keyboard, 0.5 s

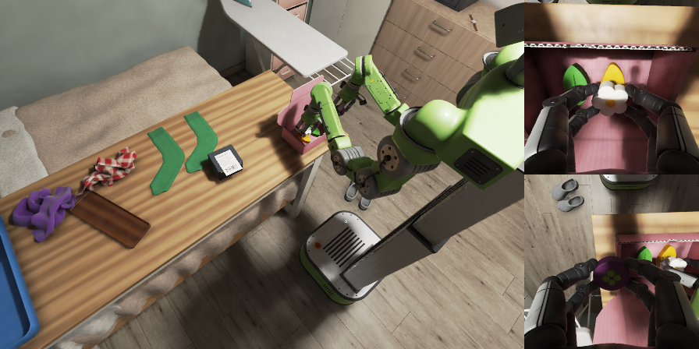R 419 914 948, -7 99 8, -78 -1 -62, 36, tips 18 -26 146, 18 26 146, -18 27 146, -18 -27 146. L 265 995 883, -6 100 8, -78 0 -62, 35, tips 18 26 146, 18 -25 146, -18 -26 146, -18 26 146. Base. Camera 1057, 5 85 53, 100 -5 0

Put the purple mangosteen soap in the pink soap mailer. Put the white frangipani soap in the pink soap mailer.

R> a1 w5 x15 L> f18 x15
